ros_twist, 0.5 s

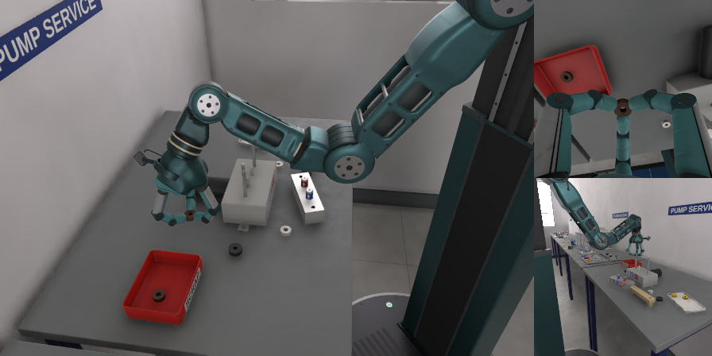R 524 -192 104, -1 0 -100, -99 -16 1, 18, tips 0 -18 135, 15 9 136, -15 9 136. Base. Camera 643 434 687, -33 -71 -62, -90 44 -3

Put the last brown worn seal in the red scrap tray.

twist: {linear: {x: 0.150, y: 0.074, z: -0.087}, angular: {x: 0.00, y: 0.00, z: 0.44}}
gripper: {position: 0.003}
thumb: {thumb_x: 0.000, thumb_y: 0.000, thumb_z: 0.000}
index: {index_x: 0.000, index_y: 0.000, index_z: 0.000}
middle: {middle_x: 0.000, middle_y: 0.000, middle_z: 0.000}
cmd_vel: {linear: {x: 0.000, y: 0.000}, angular: {z: 0.000}}
